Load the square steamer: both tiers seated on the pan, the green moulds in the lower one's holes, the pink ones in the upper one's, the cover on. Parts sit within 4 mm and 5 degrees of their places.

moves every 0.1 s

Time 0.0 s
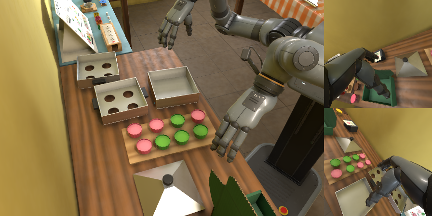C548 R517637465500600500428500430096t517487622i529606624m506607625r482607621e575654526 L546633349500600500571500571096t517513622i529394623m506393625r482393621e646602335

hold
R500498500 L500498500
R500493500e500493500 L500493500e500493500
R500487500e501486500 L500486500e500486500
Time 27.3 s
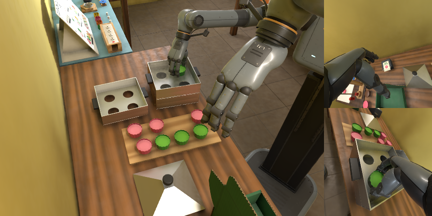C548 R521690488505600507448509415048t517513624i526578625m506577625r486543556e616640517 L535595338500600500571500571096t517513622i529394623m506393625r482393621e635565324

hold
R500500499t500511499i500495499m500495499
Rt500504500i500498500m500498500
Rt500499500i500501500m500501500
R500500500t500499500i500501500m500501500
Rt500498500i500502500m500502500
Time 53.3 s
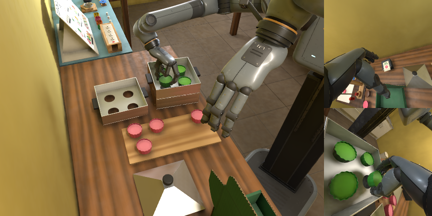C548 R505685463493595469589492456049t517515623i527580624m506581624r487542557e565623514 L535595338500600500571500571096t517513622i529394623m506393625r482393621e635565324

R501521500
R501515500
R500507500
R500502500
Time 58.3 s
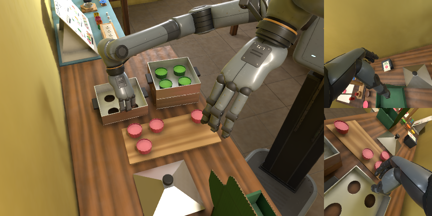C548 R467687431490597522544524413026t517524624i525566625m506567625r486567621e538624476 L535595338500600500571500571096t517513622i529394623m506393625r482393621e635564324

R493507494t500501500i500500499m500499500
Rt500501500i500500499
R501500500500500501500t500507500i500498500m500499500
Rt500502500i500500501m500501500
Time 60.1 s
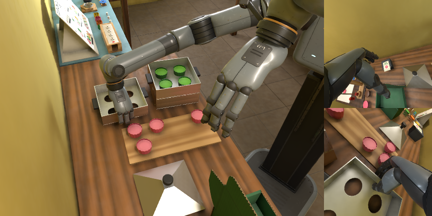C548 R465703430489597523542525413022t516528623i525566625m506566624r486566621e538628466 L535595338500600500571500571096t517513622i529394623m506393625r482393621e635564324

R500500500i500496500r500495500
Rt500504500i500495500m500495500r500495500
Rt500504500i500495500m500495500r500495500
Rt500504500i500495500m500495500r500495500
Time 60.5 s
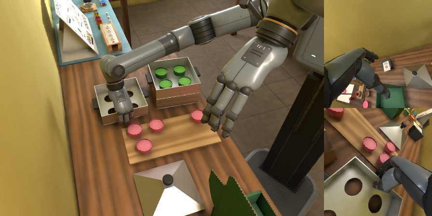C548 R465703430489597523542525413010t516533624i525561625m506560625r486560621e538628466 L535595338500600500571500571096t517513622i529394623m506393625r482393621e635564324

Rt500504500i500495500m500495500r500494500
Rt500504500i500495500m500495500r500494500
Rt500504500i500495500m500495500r500495500
Rt500505500i500499500m500496500
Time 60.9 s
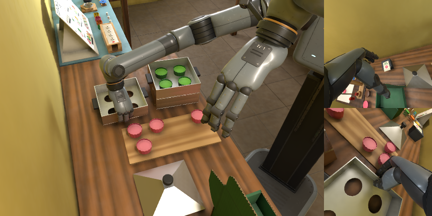C548 R465703430489597523542525413002t516537624i524556625m506554625r487553621e538628466 L535595338500600500571500571096t517513622i529394623m506393625r482393621e635564324

Rt501506498i500496498m500498499r500496500
R499500500t503519492i499489495m500495497
R493495499t504530485i499482492m500492495
R487488497t505532483i498481491m500491494r500494497
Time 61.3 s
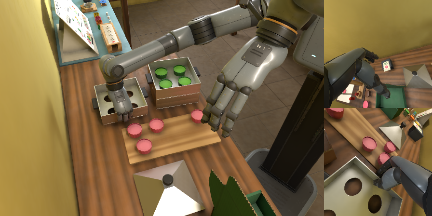C548 R464702430490597523542525413000t517539623i524555624m506553625r487550622e537628464 L535595338500600500571500571096t517513622i529394623m506393625r482393621e635564324

R484480495i498480491m500490495r501493497
R483473495m500490495
R487470496r500495498
R494473498
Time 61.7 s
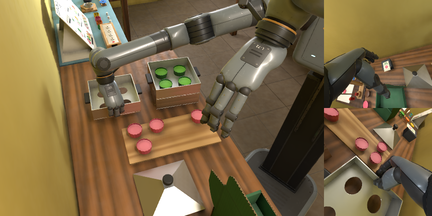C548 R458692427490597522542524412000t517539623i524555625m506553624r487549621e533619453 L535595338500600500571500571096t517513622i529394623m506393625r482393621e635564324

R497483501
hold
hold
hold
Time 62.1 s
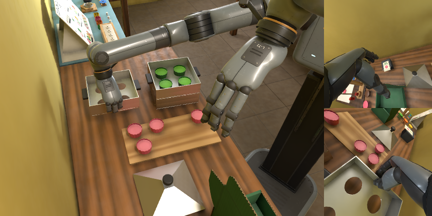C548 R457688428490597522542524412000t517539623i524555625m506553624r487549621e532618454 L535595338500600500571500571096t517513622i529394623m506393625r482393621e635564324

hold
R501498499502500501500
R501492500
R501480501
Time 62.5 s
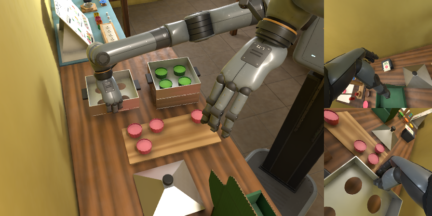C548 R457687427489597523542525413000t517539623i524555625m506553624r487549621e533619455 L535595338500600500571500571096t517513622i529394623m506393625r482393621e635564324

R505468504
R512459508e504495543
R519456513501501500500
R526457517
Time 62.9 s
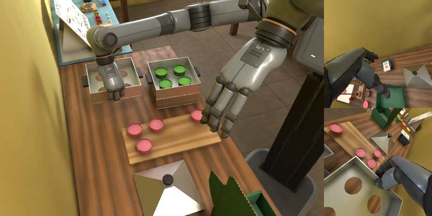C548 R461672431489597523541526412000t517539623i524555625m506553624r487549621e534617472 L535595338501600500571500571096t517513622i529394623m506393625r482393621e635564324

R531463521
R536471525501501499500
R540482528501502499500
R542491529501502499500
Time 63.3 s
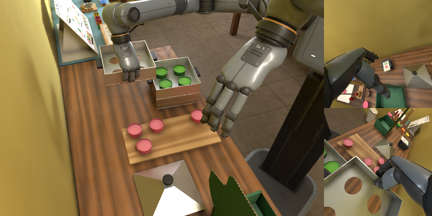C548 R476659441489597524539526412000t517539623i524555625m506553624r487549621e543612495 L535595338501600500571500571096t517513622i529394623m506393625r482393621e635564324

R543499529501502499500
R544506529
R542512528502501499500t503531484
R538517527502502499500
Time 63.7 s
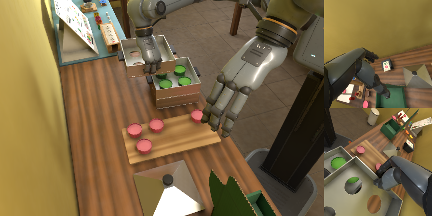C548 R494661454490596524538527411000t517539623i524555625m506553624r487549621e558609513 L535595338500600500571500571096t517513622i529394623m506393625r482393621e635564324

R531517523
R523515517
R514510510
R506505504502501500500
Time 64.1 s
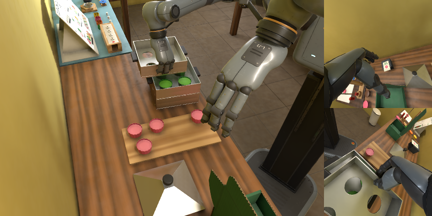C548 R504668461490596525537527411000t517539623i524555625m506553624r487549621e569613519 L535595338500600500571500571096t517513622i529394623m506393625r482393621e635564324

hold
hold
hold
hold
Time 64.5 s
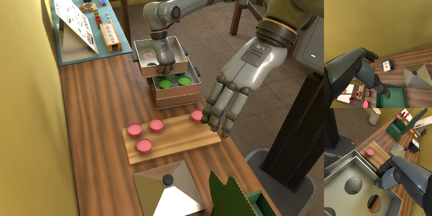C548 R504668461491596526536527411000t517539623i524555625m506553624r487549621e569613520 L535595338500600500571500571096t517513622i529394623m506393625r482393621e635564324

R511498493500500498500
R521497486499500497500
R528496481498500496500
R529496480498500496500e506501503
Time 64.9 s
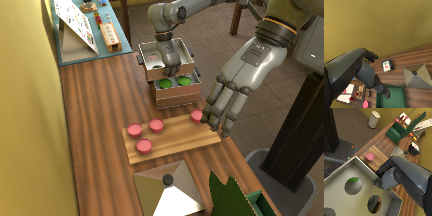C548 R512668456495597523537523410000t516539623i524554625m506553624r487549621e571615520 L535595338500600500571500571096t517513622i529394623m506393625r482393621e635564324

R522501485499500497500e504500502
R513506492500500498500e502501501
R506508497e500500500
R501507499
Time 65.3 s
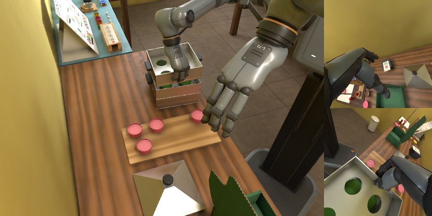C548 R519670452498598522538521410000t516539623i524554625m506553624r487549621e573615521 L535595338500600500571500571096t517513622i529394623m506393625r482393621e635565324

R498505500
R497503501
R499504501502500501500
R501506500502500503500
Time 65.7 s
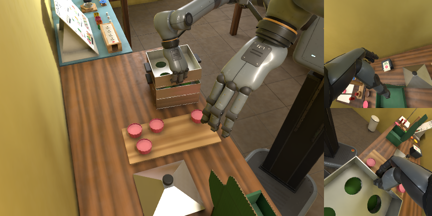C548 R518672452498598522538521410000t516539623i524555625m506553624r487549621e572615521 L535595338500600500571500571096t517513622i529394623m506393625r482393621e635564324

R502508499503500504500
R503508498504500505500
R503505499
hold
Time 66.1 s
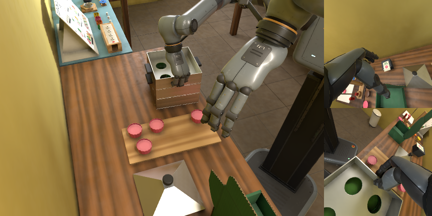C548 R518676452492596525536526411000t516539623i524554625m506553624r487549621e573615521 L535595338500600500571500571096t517513622i529394623m506393625r482393621e635564324

hold
R500499500500500500500t503524490i499485494m500493497r500496498
Rt501508497i500495498m500498499r500499499
Rt500499500i500501500m500501500r500501500
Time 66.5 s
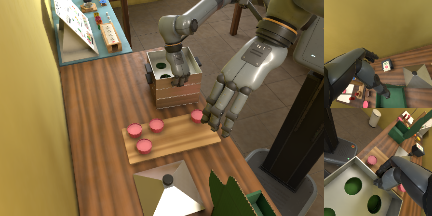C548 R519676452492597525536526410000t517539623i524555625m506553624r487549621e574615521 L535595338500600500571500571096t517513622i529394623m506393625r482393621e635564324

Rt500499500m500502500r500502500
R501499500t500499500i500502500m500502500r500502500
Rt500498500i500502500m500503500r500503500
Rt500495500i501506500m500507500r499507500
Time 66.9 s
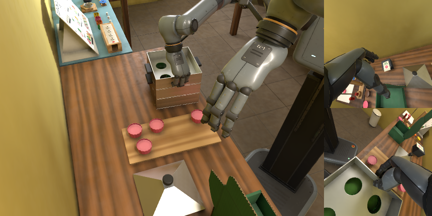C548 R519676452492596525536526411004t517536623i524557625m506555624r487551621e573615521 L535595338500600500571500571096t517513622i529394623m506393625r482393621e635564324

Rt500490500i501510500m500511500r499513500
Rt500492500i501508500r499511500
Rt500495500r499509500
Rr500505500
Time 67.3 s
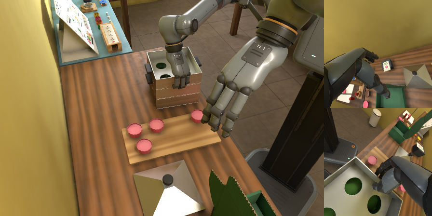C548 R519676452492596525536526411022t517528623i525566625m506566624r486564621e573615521 L535595338500600500571500571096t517513622i529394623m506393625r482393621e635564324

R500498500
R500491500
R500482500
R500475500
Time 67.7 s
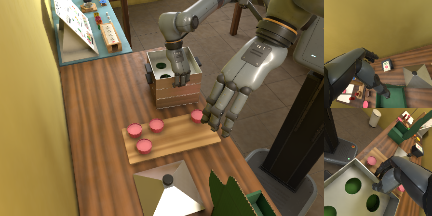C548 R519672452492596525536526411022t517527623i525566625m506566624r486566621e574615522 L535595338500600500571500571096t517513622i529394623m506393625r482393621e635564324

R501472500
R500476500
R500482500
R500490500
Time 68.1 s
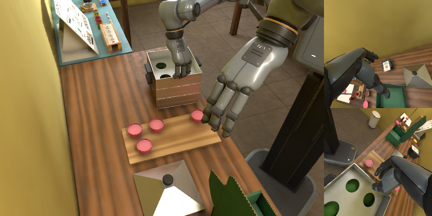C548 R519661452492596525536526411022t517527623i525566625m506566624r486566621e573614522 L535595338500600500571500571096t517513622i529394623m506393625r482393621e635564324

hold
hold
R500500500
Rt500496501i501506501m500503500r500499500
Rt500484502i502519502m500513502r501488493
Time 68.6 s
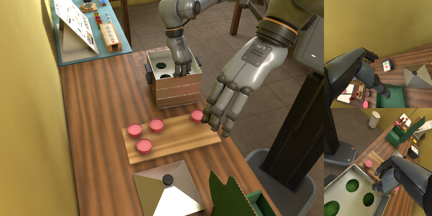C548 R519661452492596525536526411026t517525624i526569625m506568625r486566621e573614522 L535595338500600500571500571096t517513622i529394623m506393625r482393621e635564324

Rt500472501i503528501m500527502r502478477
Rt501467498i503533497m500535500r501475457
Rt500474496m500528498r500485457
Rm500517498
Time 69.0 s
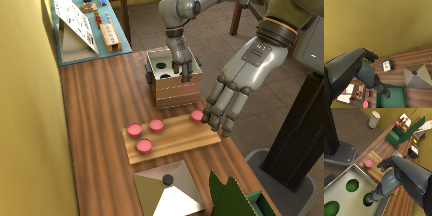C548 R519661452492596525536526411096t517491623i529604624m506603625r487539575e573614522 L535595338500600500571500571096t517513622i529394623m506393625r482393621e635564324

Rr500501487
Rr500501494
hold
hold
hold
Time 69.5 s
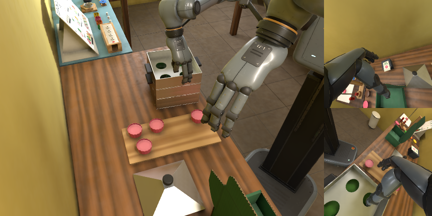C548 R519661452492596525536526411096t516488622i529606623m506607625r487540567e573614522 L535595338500600500571500571096t517513622i529394623m506393625r482393621e635564324

hold
R501503487499503499500t500509502i499494502m500497500
R501508474497506498500t500515502i499487502m500492500e488497494
R498512462495509497500t500517502i498484501m500488500
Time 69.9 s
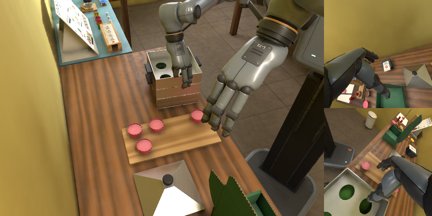C548 R519663445496597523531523408085t516498623i528597625m506602625r487540567e570613520 L535595338500600500571500571096t517513622i529394623m506393625r482393621e635564324

R495516455493512496500t500507501i499488500m500489500
R489519454492515495500t500506500i500497500m500489500
R482520456492516495500t500502500i500501500m500500499
R475521461491516495500t501511500i500496500m500499500r500500499
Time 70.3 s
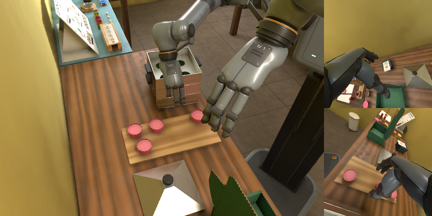C548 R514672425507599513512512401070t517505624i528590625m506593624r487540567e560615513 L535595338500600500571500571096t517513622i529394623m506393625r482393621e635564324

R471521465490516496500t500501500i500499500m500498500r500500501
R467522470491517496500t500504500i500499500r500500501
R463521474491517495500t500496500i500501500m500495500r500500501
R458521480491516495500i500499500
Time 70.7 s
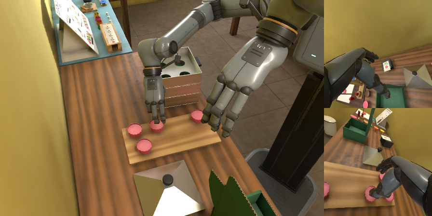C548 R501680413516599499491501400064t517509624i527588625m506590625r487540567e554625502 L535595338500600500571500571096t517513622i529394623m506393625r482393621e635564324

R453521488491515496500
R451519497492514497500
R453517503494512497500
R465515504496509498500
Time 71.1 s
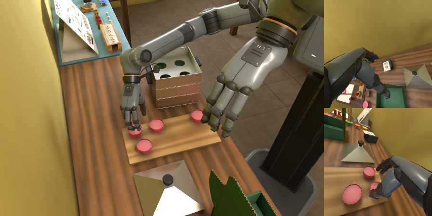C548 R479689410521596484469491405065t517506624i527587625m506588625r487540567e549633490 L535595338500600500571500571096t517513622i529394623m506393625r482393621e635564324

R478514502497506499500
R489509501
hold
hold
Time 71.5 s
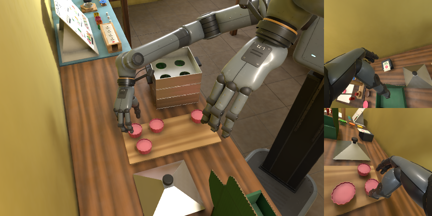C548 R475692411521596482466490407065t517506624i527587625m506588625r487540567e547634485 L535595338500600500571500571096t517513622i529394623m506393625r482393621e635564324

hold
hold
hold
R501511502
R502522503
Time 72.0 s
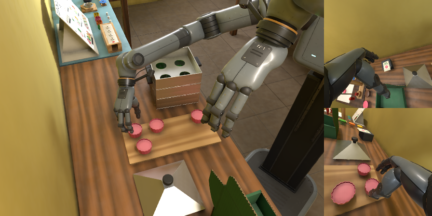C548 R475694411521596482466490407065t517506624i527587625m506588625r487540567e548635485 L535595338500600500571500571096t517513622i529394623m506393625r482393621e635564324

R501526502
R500523500
R500514500
hold
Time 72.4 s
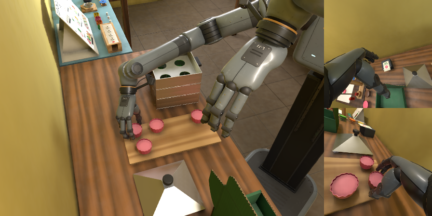C548 R476703411521596482466490407065t517506624i527587625m506588625r487540567e548638481 L535595338500600500571500571096t517513622i529394623m506393625r482393621e635564324

hold
hold
hold
hold
R500501500t500504500i500495500m500494500
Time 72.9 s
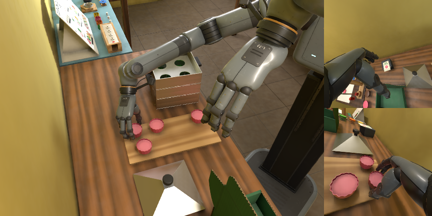C548 R476703412521596482466490407065t517506624i527587625m506588625r487540567e548638481 L535595338500600500571500571096t517513622i529394623m506393625r482393621e635564324

Rt500509500i499490500m500489500
Rt500510500i499489500m500489500
Rt500509500i500496500m500495500
Rt500500499m500500499
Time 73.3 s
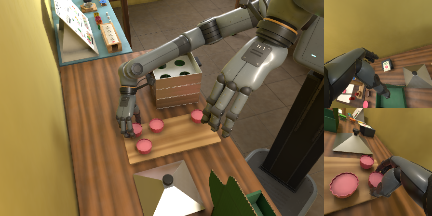C548 R476703412521596482466490407050t517512624i526579625m506578625r487540567e548638481 L535595338500600500571500571096t517513622i529394623m506393625r482393621e635564324

Rt500505499i500498499m500498499r500500498
Rt501510499i500494499m500495499r500500497
R500498500t501512499i500493499m500494499
R500487500t501514499i499492500m500493499r500500497
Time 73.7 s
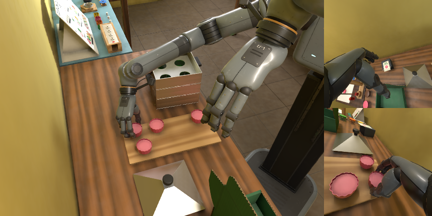C548 R476703412521596482466490407049t517513623i526579624m506578624r487540565e548638481 L535595338500600500571500571096t517513622i529394623m506393625r482393621e635564324

R501475500m500493499r500500497
R503463502500501500500r500500497e500485520
R506455506r500500497
R510452511500501500500
